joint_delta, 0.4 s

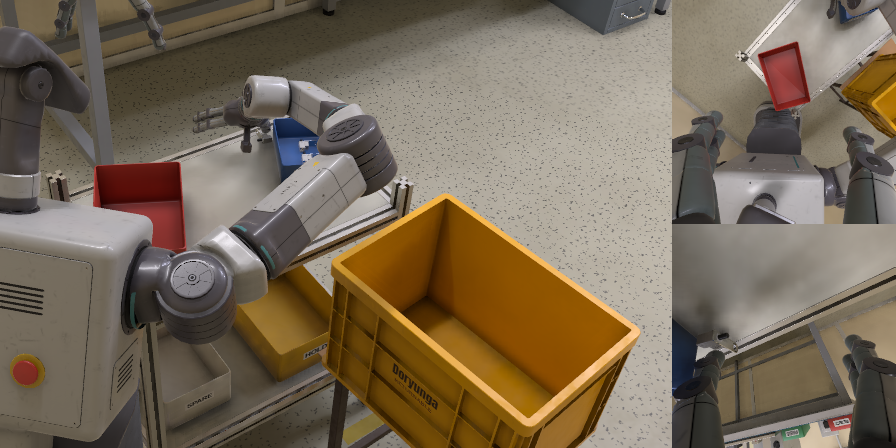R joints -46 145 52 74 -56 26 92, 863 -131 704, 52 41 -75, -40 89 20, 126, tips 0 -75 145, 12 74 147, -12 74 146. L joints 165 9 -87 66 -49 115 -22, 489 -41 1132, 0 0 -100, 0 -100 0, 126, tips 0 75 145, 12 -74 147, -12 -74 147. Torso joints 30. Camera -649 -521 1879, 73 7 -68, 17 -98 7

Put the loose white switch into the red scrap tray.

R499500499500500498500500t500500500i500500500m500499500
